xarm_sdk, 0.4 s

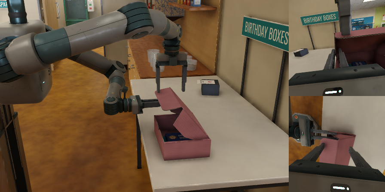R 661 53 1035, 0 0 -100, 100 1 0, 104. L 643 88 957, 100 5 0, 5 -100 3, 16. Base. Camera 431 -1154 1474, 8 93 -36, 100 -9 -1
right.set_servo_cartesian([661.5, 53.0, 1035.0, -180.0, 0.1, 90.7])
right.set_gripper_position(691)
left.set_servo_cartesian([642.9, 87.8, 957.0, 93.4, -88.3, 89.7])
left.set_gripper_position(103)
base.move(0.0, 0.0, 0.0)

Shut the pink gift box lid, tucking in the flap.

right.set_servo_cartesian([653.7, 53.1, 1023.2, -180.2, 0.1, 90.7])
left.set_servo_cartesian([616.2, 108.9, 946.9, 149.7, -79.9, 21.8])
left.set_gripper_position(64)
